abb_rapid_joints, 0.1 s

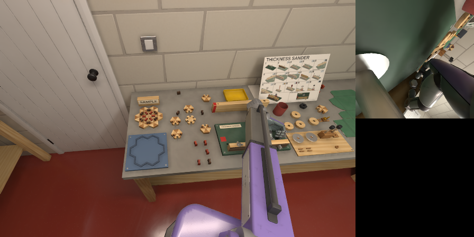R joints 1 73 252 -58 -107 18, 623 -172 44, -89 -40 -21, 46 -81 -37, 16, tips 17 22 105, 17 70 106, 6 37 87, -8 32 78, -18 32 70. Torso joints 700. Base. Camera 27 196 832, 57 20 -80, 33 -94 0
MoveAbsJ [0.6,72.7,251.9,-58.4,-106.9,17.7], vmax, fine, tool0;
g_MoveTo 16.4;
Set_thumb [17.2,21.8,105.0];
Set_index [17.4,69.8,105.5];
Set_middle [6.4,36.5,86.8];
Set_ring [-8.4,31.5,78.1];
Set_little [-18.4,32.0,70.5];
Set_torso [700.2];
Set_base [0.0,0.0,0.0];

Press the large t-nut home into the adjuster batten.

MoveAbsJ [0.5,72.8,254.3,-58.4,-107.0,17.7], vmax, fine, tool0;
g_MoveTo 13.8;
Set_thumb [17.2,24.8,104.0];
Set_index [17.3,69.9,105.5];
Set_middle [6.3,36.6,86.7];
Set_ring [-8.5,31.0,77.3];
Set_little [-18.1,32.0,70.9];
Set_base [0.0,0.1,0.0];
